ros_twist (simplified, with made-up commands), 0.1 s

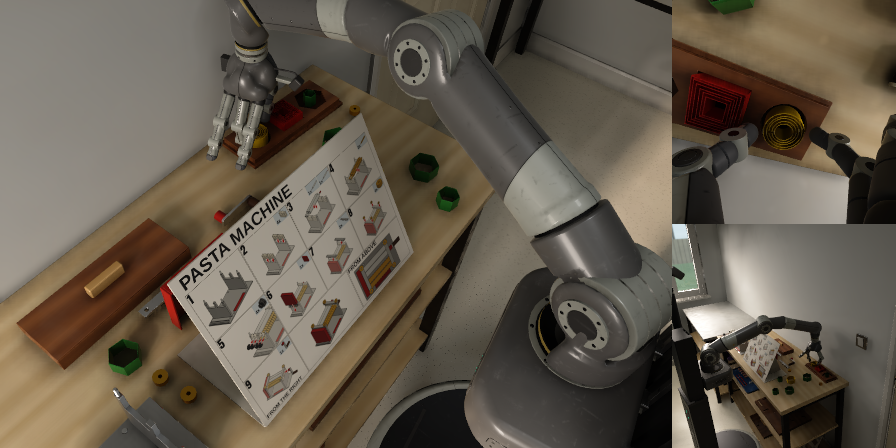R 766 -209 54, 0 4 -100, -14 99 4, 61, tips 0 -43 176, 30 120 161, 0 41 178, -30 124 157. Base. Camera 199 518 915, 27 -55 -79, -86 -50 5

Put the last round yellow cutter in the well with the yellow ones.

twist: {linear: {x: -0.018, y: -0.001, z: 0.111}, angular: {x: 0.00, y: 0.00, z: 0.00}}
gripper: {position: 0.062}
thumb: {thumb_x: 0.000, thumb_y: 0.000, thumb_z: 0.000}
index: {index_x: 0.000, index_y: -0.012, index_z: 0.010}
middle: {middle_x: 0.000, middle_y: 0.000, middle_z: 0.000}
ring: {ring_x: 0.000, ring_y: 0.000, ring_z: 0.000}
cmd_vel: {linear: {x: 0.000, y: 0.000}, angular: {z: 0.00}}
